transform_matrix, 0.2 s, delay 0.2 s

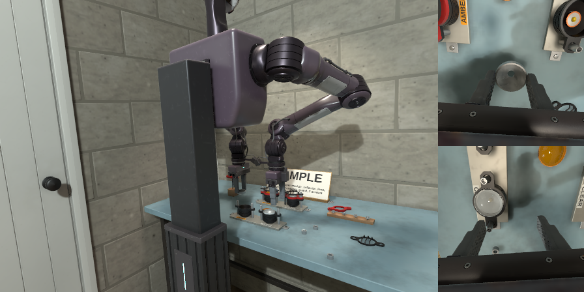R 276 -69 97, 0 0 -100, 100 9 0, 74. L 328 158 92, 0 -1 -100, -100 0 0, 45. Base. Camera -600 -560 439, 74 67 -11, 66 -75 -7
right matrix: -0.088 0.996 0.001 0.276 0.996 0.088 -0.003 -0.069 -0.003 0.001 -1.000 0.097; gripper: 0.074
left matrix: 0.001 -1.000 0.003 0.328 -1.000 -0.001 -0.007 0.158 0.007 -0.003 -1.000 0.092; gripper: 0.045
base: 0.000 0.000 0.000

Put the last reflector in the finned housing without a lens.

right matrix: -0.282 0.959 -0.001 0.364 0.959 0.282 -0.003 -0.124 -0.002 -0.002 -1.000 0.097
left matrix: -0.001 -1.000 -0.001 0.266 -1.000 0.001 -0.004 0.098 0.004 0.001 -1.000 0.117; gripper: 0.042
